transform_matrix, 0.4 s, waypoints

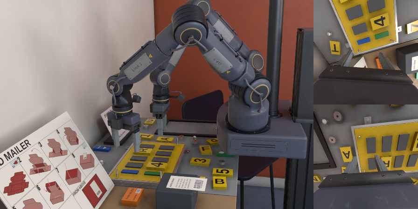R 405 37 887, 0 0 -100, 2 100 0, 54. L 469 318 928, -3 -5 -100, -92 39 1, 80. Base. Camera 91 1421 1413, 22 -93 -28, -97 -22 -4
right matrix: -1.000 0.019 -0.002 0.405 0.019 1.000 0.001 0.037 0.002 0.001 -1.000 0.887; gripper: 0.054
left matrix: -0.389 -0.921 -0.025 0.469 -0.920 0.390 -0.046 0.318 0.052 0.005 -0.999 0.928; gripper: 0.080
base: 0.000 0.000 0.000

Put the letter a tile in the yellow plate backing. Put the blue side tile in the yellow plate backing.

right matrix: -1.000 0.028 -0.003 0.412 0.028 1.000 0.000 -0.039 0.003 0.000 -1.000 0.847
left matrix: -0.284 -0.958 -0.031 0.541 -0.952 0.285 -0.107 0.230 0.111 -0.001 -0.994 0.907
